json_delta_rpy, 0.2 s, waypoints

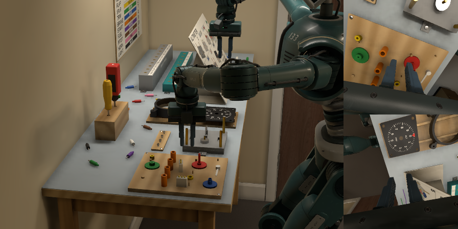R 351 -239 215, -1 -1 -100, 100 1 -1, 24. L 418 217 72, -1 0 -100, -99 -13 1, 19. Base. Camera 181 1768 809, 17 -91 -38, -98 -18 -1

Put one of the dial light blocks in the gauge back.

{"right": {"position": {"x": 1.2, "y": 0.2, "z": 0.3}}, "left": {"position": {"x": 8.5, "y": 37.1, "z": -10.0}, "rotation": {"roll": 0.2, "pitch": 0.0, "yaw": 0.2}}, "base": {"forward": 0.4, "left": -0.4, "turn_left": 0.0}}
